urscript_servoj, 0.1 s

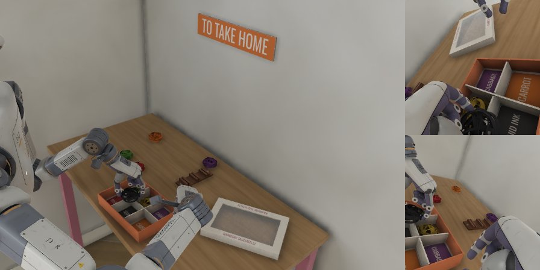R joints 60 48 -74 94 117 -44 -40, 521 -80 128, -15 40 -91, 40 86 31, 5, tips 15 32 125, 15 62 125, 7 43 74, -10 40 66, -22 39 59. L joints -1 13 -20 133 10 -90 13, 410 108 69, -2 -7 -100, -96 28 0, 40, tips 15 -8 124, 15 -83 125, 6 -44 67, -10 -41 59, -22 -40 54. Torso joints 680. Base. Camera 288 -907 905, 30 81 -51, 94 -33 3
servoj([1.0522, 0.8332, -1.2992, 1.6486, 2.0413, -0.7616, -0.6909]) # right
rq_move(240) # right
set_thumb([0.015, 0.032, 0.125]) # right
set_index([0.015, 0.062, 0.125]) # right
set_middle([0.007, 0.043, 0.074]) # right
set_ring([-0.010, 0.040, 0.066]) # right
set_little([-0.022, 0.039, 0.059]) # right
servoj([-0.0164, 0.2204, -0.3530, 2.3211, 0.1687, -1.5700, 0.2268]) # left
rq_move(148) # left
set_thumb([0.015, -0.008, 0.124]) # left
set_index([0.015, -0.083, 0.125]) # left
set_middle([0.006, -0.044, 0.067]) # left
set_ring([-0.010, -0.041, 0.059]) # left
set_little([-0.022, -0.040, 0.054]) # left
set_torso([0.680])
set_base([0.000, 0.000, 0.0000])

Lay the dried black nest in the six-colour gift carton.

servoj([1.0526, 0.8320, -1.2998, 1.6480, 2.0404, -0.7610, -0.6901]) # right
rq_move(241) # right
set_index([0.015, 0.063, 0.126]) # right
servoj([-0.0006, 0.2371, -0.4747, 2.3313, 0.1453, -1.5661, 0.2736]) # left
rq_move(186) # left
set_thumb([0.015, -0.014, 0.124]) # left
set_index([0.016, -0.077, 0.125]) # left
set_ring([-0.010, -0.041, 0.060]) # left
set_little([-0.021, -0.040, 0.054]) # left
set_base([0.000, 0.000, -0.0001])
